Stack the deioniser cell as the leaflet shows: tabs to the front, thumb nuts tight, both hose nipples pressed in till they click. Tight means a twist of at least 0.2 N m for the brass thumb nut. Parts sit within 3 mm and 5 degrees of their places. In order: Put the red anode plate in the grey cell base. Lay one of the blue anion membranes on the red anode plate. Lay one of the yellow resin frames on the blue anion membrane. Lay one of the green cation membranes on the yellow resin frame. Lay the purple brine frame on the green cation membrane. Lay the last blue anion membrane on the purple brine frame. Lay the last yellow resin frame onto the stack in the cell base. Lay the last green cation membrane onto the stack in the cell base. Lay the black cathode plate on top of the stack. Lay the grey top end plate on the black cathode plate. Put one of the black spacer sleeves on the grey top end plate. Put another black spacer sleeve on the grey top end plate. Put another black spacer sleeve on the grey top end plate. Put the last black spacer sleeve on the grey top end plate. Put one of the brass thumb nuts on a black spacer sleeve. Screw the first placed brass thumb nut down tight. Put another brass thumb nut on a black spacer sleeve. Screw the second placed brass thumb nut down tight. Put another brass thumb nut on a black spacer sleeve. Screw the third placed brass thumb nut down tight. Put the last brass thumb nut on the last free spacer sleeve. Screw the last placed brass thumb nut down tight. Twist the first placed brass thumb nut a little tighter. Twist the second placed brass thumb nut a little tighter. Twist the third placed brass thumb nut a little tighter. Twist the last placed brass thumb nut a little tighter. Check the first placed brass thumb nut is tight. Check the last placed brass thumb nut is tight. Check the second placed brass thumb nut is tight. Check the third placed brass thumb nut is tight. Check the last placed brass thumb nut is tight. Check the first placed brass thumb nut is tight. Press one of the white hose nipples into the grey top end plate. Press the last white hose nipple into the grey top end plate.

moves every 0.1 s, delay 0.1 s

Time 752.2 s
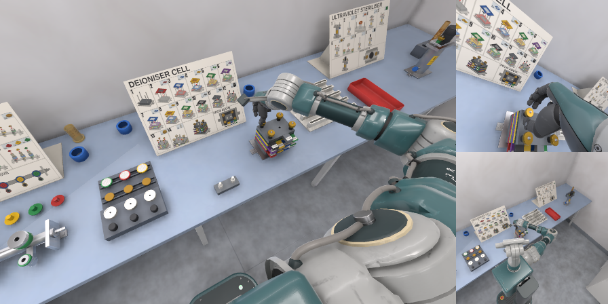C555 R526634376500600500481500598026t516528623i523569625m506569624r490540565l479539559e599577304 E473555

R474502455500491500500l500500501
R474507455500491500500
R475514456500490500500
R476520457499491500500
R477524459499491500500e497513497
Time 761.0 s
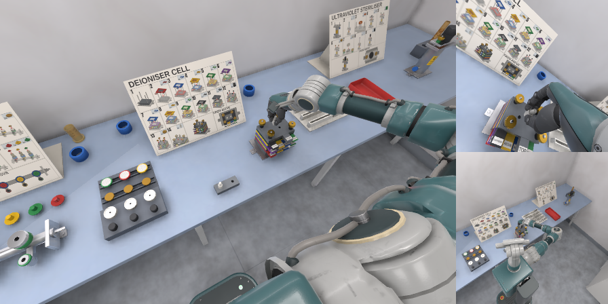C555 R542639381500600501462499593007t515535624i524555625m506558625r490543556l478542550e605567300 E473555

R499506498
R499506499
R500505499
R500505498
R499505498
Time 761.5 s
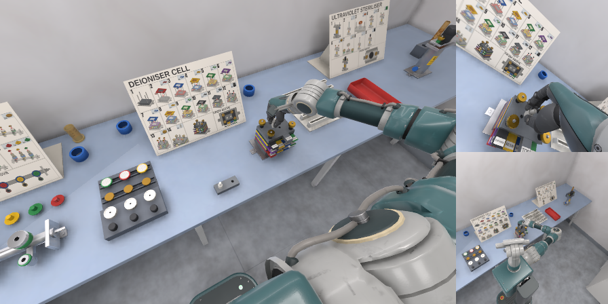C555 R542642381500600501462499593007t515535624i524555625m506558625r490543556l478542550e605569300 E473555

R499506498
R499505498
R499505498t500513495m500492496
R499505499
R500506499
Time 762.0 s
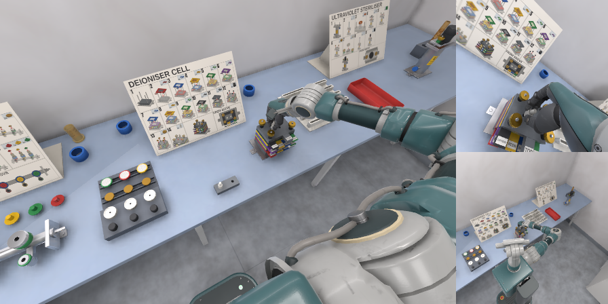C555 R542645381500600501462499593007t514534624i524555625m506558625r490543556l478542550e604571300 E473555

R500506498
R500505498
R499505498
R499506498
R499506498
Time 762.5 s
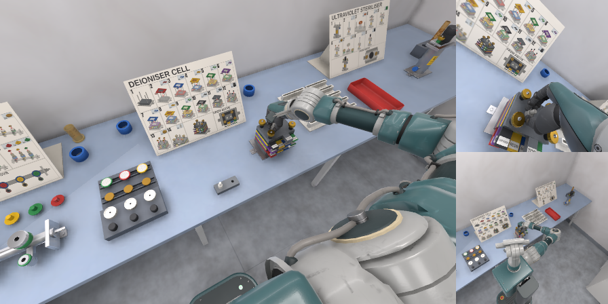C555 R542648381500600501463499593007t514534624i523555625m506558625r490543556l478542550e604572300 E473555

R499504498
hold
R499499499
R499499498
Rt502514496i499494498
